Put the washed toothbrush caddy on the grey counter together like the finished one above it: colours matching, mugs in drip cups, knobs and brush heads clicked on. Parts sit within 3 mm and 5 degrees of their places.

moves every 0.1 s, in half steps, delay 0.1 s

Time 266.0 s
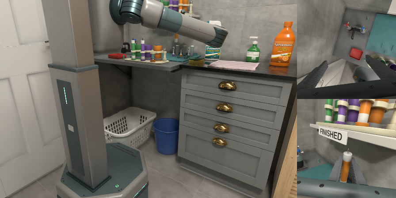C520 R558499646481512597598500519024e592505499 L449442645479595524595525484128e379388613

R427494399496464499500e531370424
R444496421496472501500e522384441
R458496440496478501500e512404463
R467496454498484501500
R468494457498486499500
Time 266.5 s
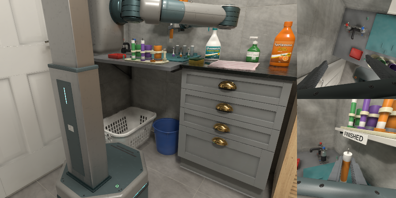C520 R548498631463514592593500537024e596485487 L449442645479595524595525484128e380388613

R466494456498486499500
R452490439498478499500
R434488414498468499500
R418484389498460499500
R407482374499454498500
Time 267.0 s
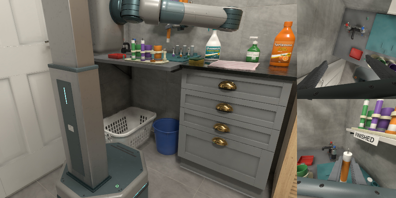C520 R540498620452517586587501549024e596490481 L449442645479595524595525483128e380388613

R405482368499452496500
R404484366499452496500e490522449
R405490368497452497500e493510456
R408496369497452497500
R415506380497454497500
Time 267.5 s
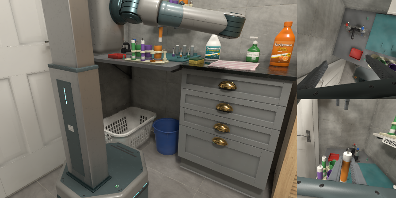C520 R523495594429520567568500573024e594496470 L449442645479595524595525484128e380388613

R427516397497458497500
R444532419497466497500
R458548440497472497500
R474554462497480497500
R483554478
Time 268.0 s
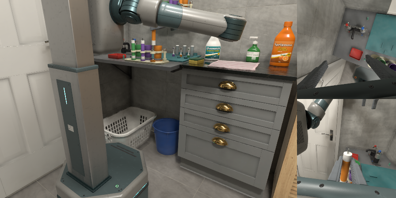C520 R511501577415522547549500587024e592499465 L449442645479595524595525484128e380389613

R491542490
R494524495499498498500
hold
hold
R498500499
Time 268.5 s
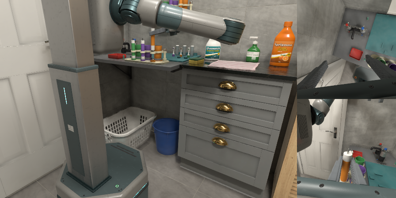C520 R509507575413524544545500589024e592502465 L449442645479595524595525483128e380389613

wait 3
R498504499
R498508499
R498514499
R498522501
R498544501
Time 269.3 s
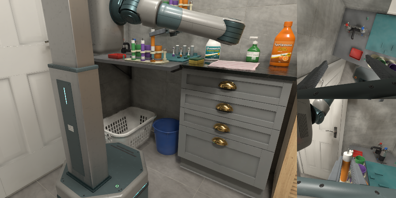C520 R509509575413524544545500589024e591503464 L449442645479595524595525484128e380389613

R498566501e493524498
R498574499
R498568499
R498550499
R498534499
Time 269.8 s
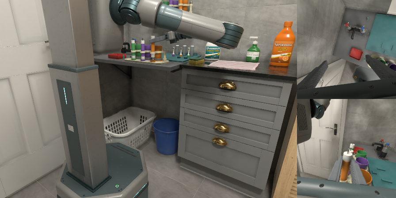C520 R510520575413523544545500589024e590507463 L449442645479595524595525483128e380389613

R498524499
R498520501
R498514501
hold
hold
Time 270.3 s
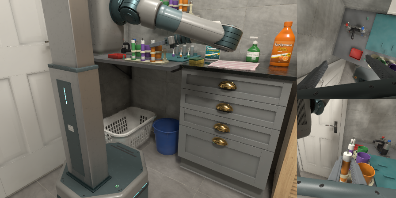C520 R510526575413524544545500589024e589510463 L449442645479595524595525484128e380389613

hold
hold
R498500499500500500510
R498500499500500500509
hold
hold
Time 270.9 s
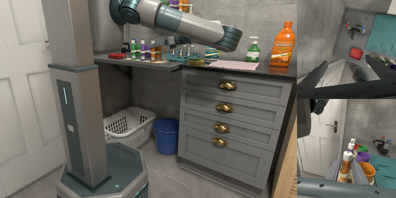C520 R510526575413524544545500589033e589510463 L449442645479595524595525484128e380389613

R499496498
R512494492
R526490484
R543486476
R553484473499502498500
R563484481498510494500
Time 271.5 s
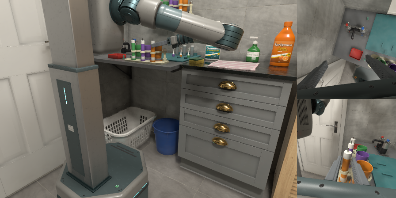C520 R514525573413524544545500589033e589509460 L449442645479595524595525483128e380389613

R569488492495518489500
R573492507491526484500
R577496520486534481500
R576502531483538480500
R574506538483540478500
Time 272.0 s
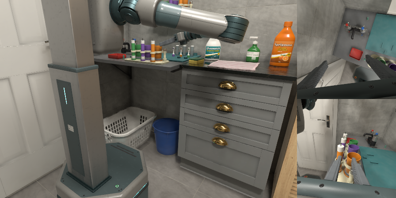C520 R530524574425535556560501580033e589499451 L449442644479595524595525484128e380389613

R569510542481542479500
R566512545481542479500
R564514545480542481500e510470520
R562516546478542482500
R562518544476542482500
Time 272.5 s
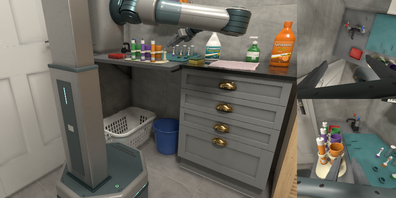C520 R543526581446551567578501562033e590494451 L449442644479595524595525484128e380389613

R560520544476542484500
R560520544476542484500
R560522544475542487500
R559522543474542489500
R561524542474544489500
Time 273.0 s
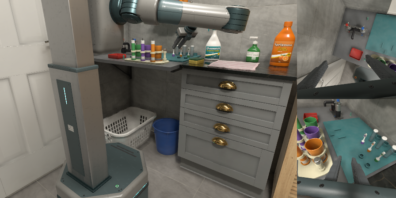C520 R555531590471567569592501539033e593491460 L449442645479595524595525484128e380388613

R561524542472544492500
R559524541472542492500
R559524541473542494500
R559524541472542496500e507496596
R557528543472542496500e504494601
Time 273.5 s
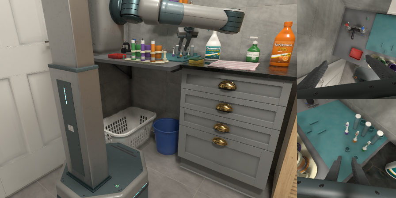C520 R568537599495581558600501508033e595492479 L449442645479595524595525484128e380388613

R556528548470542499500
R556532552473540500500
R552534555473538502500
R542532554482528501500
R530526549487518500500
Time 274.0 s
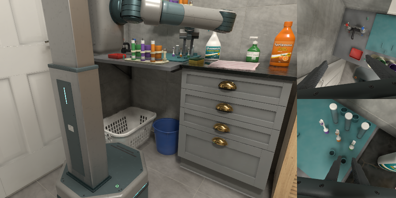C520 R578543609506590543599501484033e595491495 L449442645479595524595525484128e380389613

R516518533
hold
hold
hold
hold
